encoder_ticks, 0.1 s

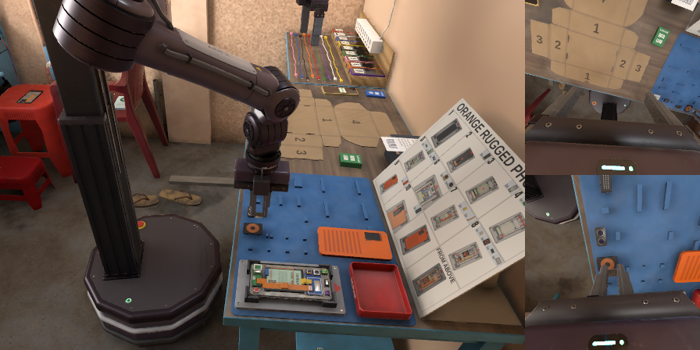R joints 56 89 -87 113 -62 -12 32, 318 -413 61, 0 0 -100, 98 -19 0, 15. L joints 118 9 -111 82 -78 30 161, 511 16 314, 0 0 -100, 0 -100 0, 110. Torso joints 797. Base. Camera 199 -1003 607, 16 78 -60, 99 -16 6
2685,3063,1061,3339,1347,1908,2412,15,3393,2153,789,2982,1156,2385,3877,110,797,0,0,2048

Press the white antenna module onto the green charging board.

2667,3118,1064,3269,1381,1968,2300,9,3393,2154,788,2981,1156,2385,3876,110,797,0,0,2048
